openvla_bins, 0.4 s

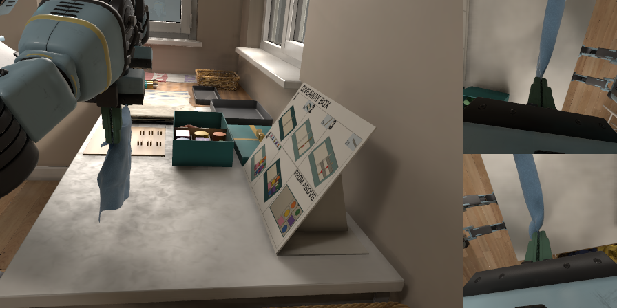R -214 -34 710, -10 84 53, 99 2 15, 2. L -241 -125 903, -3 99 12, -99 -1 -16, 2. Base. Camera 444, 7 -93 -35

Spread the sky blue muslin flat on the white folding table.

109 107 134 126 128 127 7 109 105 137 128 128 128 7 128 128 128
